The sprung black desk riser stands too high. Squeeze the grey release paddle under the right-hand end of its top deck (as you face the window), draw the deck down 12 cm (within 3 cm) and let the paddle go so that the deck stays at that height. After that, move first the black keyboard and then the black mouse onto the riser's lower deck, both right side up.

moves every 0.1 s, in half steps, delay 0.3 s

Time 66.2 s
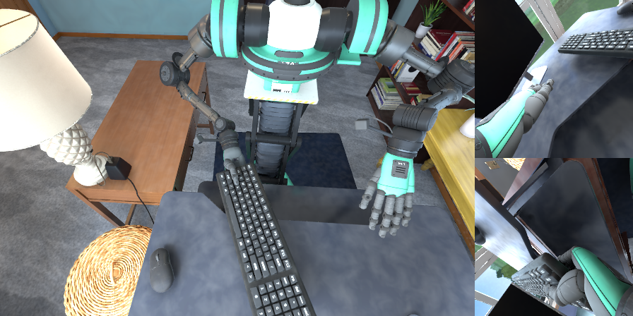C554 R494663342535478409508598479017t517526625i521558625m504558624r487557621l473555609e425634453 L584641317501600503523497597028t555396574i526359600m505347602r483355597l460377585e655608392

R483502545496462498500e475434524
R485502544496462498500e490456534
R486502543496464498500e500476539
R484504543497464499500
R484504543496464498500e509498539
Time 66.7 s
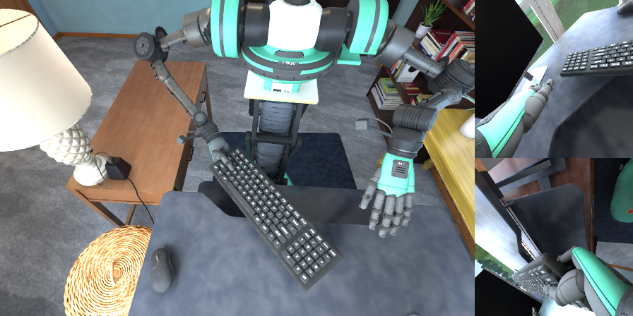C554 R490663354561478424514598483017t517526625i521558625m504558624r487557621l473555609e415613457 L584641317501600503523497597028t555396574i526359600m505347602r483355597l460377585e655609392

R484504543495464496500e514510538
R483514541495464496500t501545478e514520531
R482526536495466496500e511522514
R487554522497472495500e513542495
R496584505497482495500e523568488
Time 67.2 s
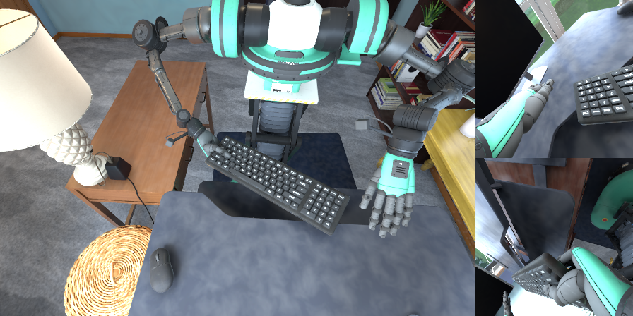C554 R488664367583479449518598489017t517526625i521558625m504558624r487557621l473555609e417611464 L584641317501600503523497597028t555396574i526359600m505347602r483355597l460377585e655608392

R501604490498492497500
R504606484
R506592483501500497500
R506572483
R504550484500502500500
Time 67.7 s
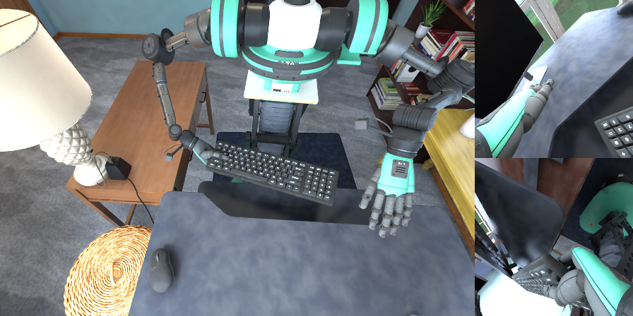C554 R486683370591479465520598492017t516526625i521558625m504558624r487557621l473555609e424629461 L584641317501600503523497597028t555396574i526359600m505347602r483355597l460377585e655608392

R502532485
R502516492
R501508497500500496500
Ri499478490m500490496
hold
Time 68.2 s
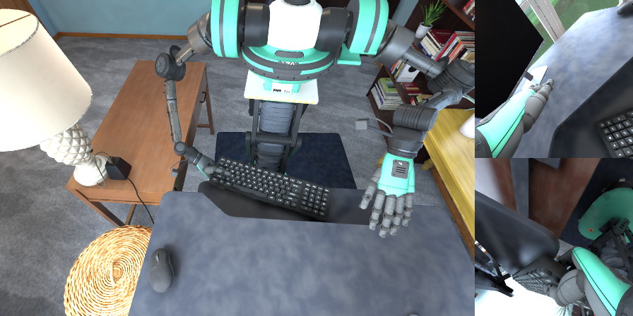C554 R487697366592481465517598492018t515525624i521557625m504558624r487558622l473556609e429638456 L584641317501600503523497597028t555396574i526359600m505347602r483355597l460377585e655608392

hold
R498506501503500498500t502540483i499481492m501491497r501495498 Li500498497
R498508501505498504500t500518496i500492498m501496499r500498499l500499500
R498506501507498508500t501500500i501500500m500501500r500501500l500501500
R499506503507498512500t501500500i502502500m500502500r500502500l500502500
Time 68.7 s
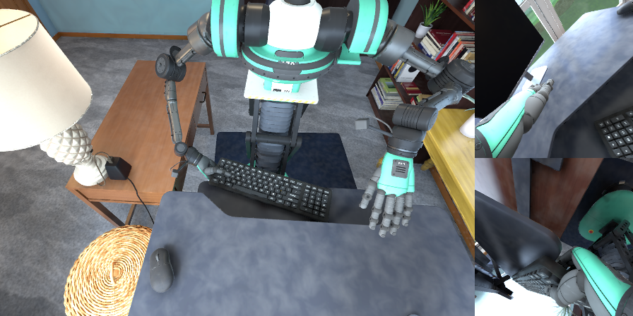C554 R487697366592483464515599493018t514525625i519557625m503558624r487557621l472556609e429637456 L584641317501600503523497597028t555396574i526359600m505347602r483355597l460377585e655608392

R498504501505498513500t500500499i501503500m500503500r500503500l500503500
R497502502504500511500t500500499i501503500m500503500r500503500l500503500
R487502505505500509500t500499499i501506500m500505500r500505500l500505500
R472502512504500507500t500498499i500511500m500510500r500511500l501511500
R445502521502500508500t500494500i500515501m500514501r500514500l498518501
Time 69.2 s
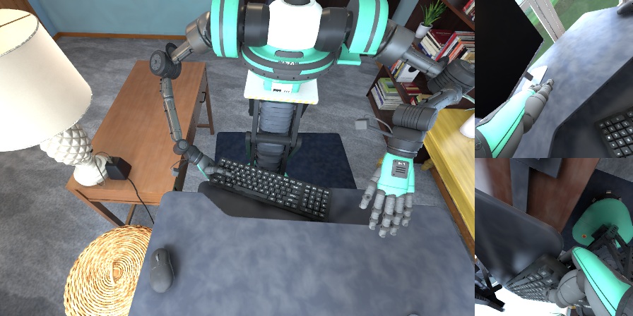C554 R486698366593496464504600498026t514520625i520560625m504561624r487561621l472559609e425632455 L584641317501600503523497597028t555396574i526359601m505347602r483355597l460377585e655608392

R421498528504500514500t501495500r500512500l499515500
R415486530510500529500t501498500m500507500l500509500
R428474524518498545500t500502500m500503500
R466468509520498553500
R501466495521500555500t500502500
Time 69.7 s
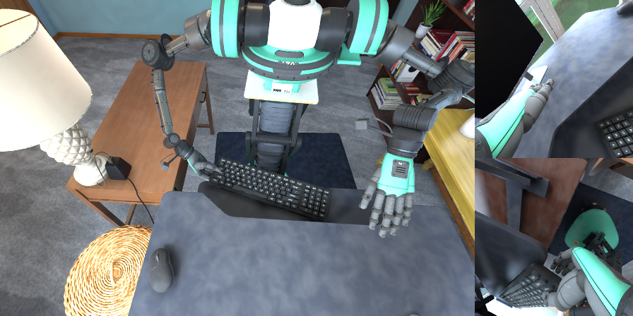C554 R471697372593510464490599503046t515515624i521575626m504575625r487576621l472578609e418619456 L584641317501600503523497597028t555396574i526359601m505347602r483355597l460377585e655608392

R518468487522502557500
R520470483521502558500
R525480480512502544500
R535494477506502522500
R542504465
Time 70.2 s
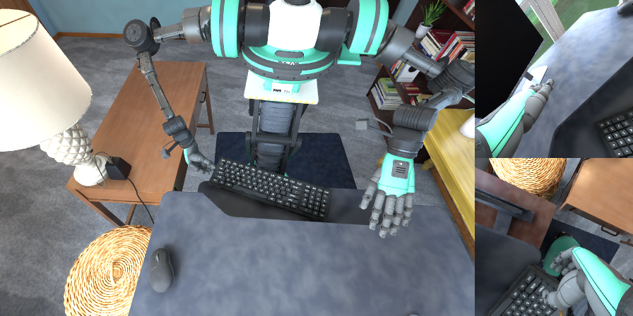C554 R469690372576559473445580521044t515517624i521576626m504577625r487577621l472579609e414609450 L584641317501600503523497597028t555396574i526359601m505347602r483355597l460377585e655608392

R545506450501500502500
R546504440502498503500i501500499
R548502436
R548500436499498503500
R546502440499498503500m501499500 L500502500
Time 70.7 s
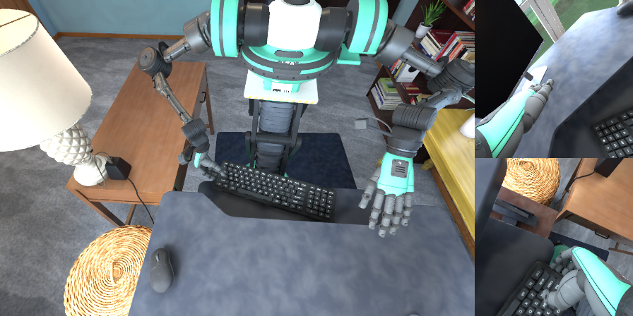C554 R480689360568569476435573524045t515517624i521576625m504577625r487577621l472579609e422630441 L584641317501600503523497597028t555396574i526359601m505347602r483355597l460377585e655608392

R544502441502498503500
R543502439m501498500
R545502438499498503500m500498500
R546502440499498503500
R537500450
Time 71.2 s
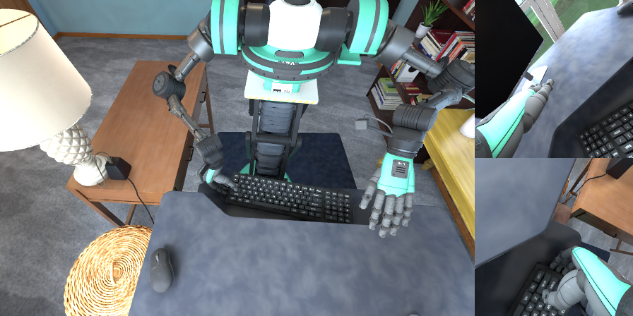C554 R491689345567570477433571523045t515517624i521576625m504577625r487577621l472579609e435641424 L584641317501600503523497597028t555396574i526359601m505347602r483355597l460377585e655609392

R527502463501500502500
R514502480 L501502502
hold
R500502500498500501500
hold
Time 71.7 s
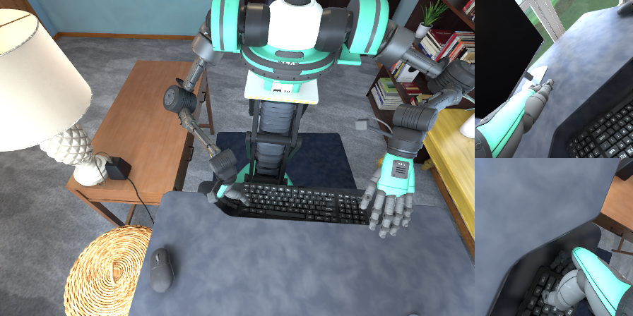C554 R499690334566572479432569523044t515517624i521576625m504576625r487577621l472579609e444643412 L584641317501600503523497597028t555396574i526359601m505347602r483355597l460377585e655608392

Rt500499500i500502500m500502500r500501500l500502500
R495494503t500493500i500507500m500508500r500507500l500507500
R488484507t500488500i500512500m500513500r500512500l501510500
R480466517498500501500t500484500i500516500m500516500r500516500l501512498
R471446529498498504500t500483500i500516500m500517500r500517500l500512496
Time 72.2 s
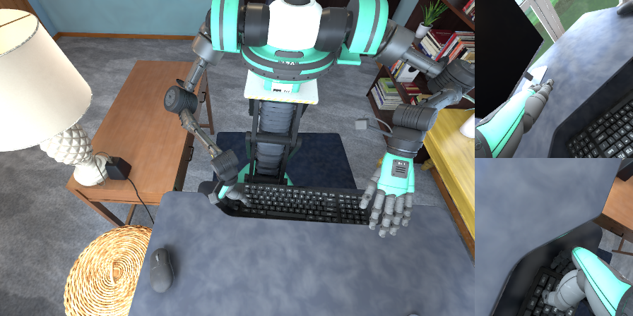C554 R499689334566572478431569522048t515515624i521579625m504578625r487579621l472581610e444643412 L584641317501600503523497597028t555396574i526359601m505347602r483355597l460377585e655608392

R463428539495494508500t500483499i499513500m500517500r500516500l500510496
R460420545493492511500t500488499i499509500m500512500r500509500l500508496
R452418533490490515500i500506500r500507500l499508496e450454514
R442420512490488518500i500504499
R432428485491488520500
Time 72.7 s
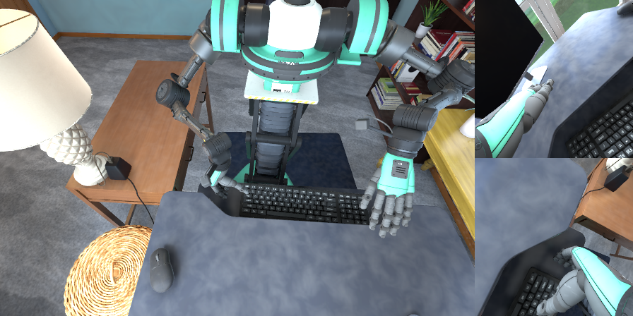C554 R491673341563575478427566517096t515490624i521602625m504604626r487603622l473599605e435638418 L584641317501600503523497597028t555396574i526359601m505347602r483355597l460377585e655608392

R428440462490490518500
R425446449490490518500
R426450446491490520500
R426450446491490520500
R427450448492490519500
